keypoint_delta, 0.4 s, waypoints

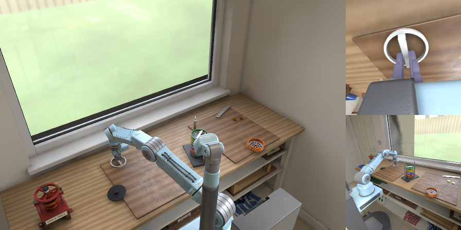R -339 1203 1312, 0 100 -1, 82 1 58, 11. Base. Camera 1241, 0 56 83, 100 1 0

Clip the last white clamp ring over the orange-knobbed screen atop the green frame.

R516474503508500506491500493 B500500500
